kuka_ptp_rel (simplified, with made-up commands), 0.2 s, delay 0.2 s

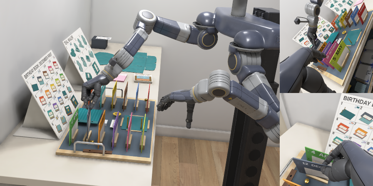R joints 0 99 -118 63 69 -43 108, 655 89 151, 12 45 -88, 96 -29 -2, 0, tips 15 41 124, 17 53 125, 6 44 71, -10 40 63, -21 39 56. L joints 95 59 -62 104 107 -90 -50, 374 329 206, 14 -22 -97, -54 80 -26, 96, tips 15 12 123, 21 -106 124, 4 -106 125, -13 -107 122, -28 -104 102. Torso joints 558. Base. Camera 835 1600 763, -23 -91 -34, -97 22 7

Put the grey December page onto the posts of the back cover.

R: PTP_REL {A1 4.41, A2 3.07, A3 5.71, A4 1.18, A5 9.60, A6 -6.95, A7 -6.63}
R: SET_middle({middle_x 0.0, middle_y 0.1, middle_z -1.6})
R: SET_ring({ring_x 0.1, ring_y -0.1, ring_z -1.6})
R: SET_little({little_x -0.7, little_y -0.7, little_z -1.4})
L: PTP_REL {A1 0.10, A2 -0.25, A3 -0.20, A4 -0.07, A5 -0.20, A6 0.02, A7 -0.27}
SET_torso({t1 1.7})
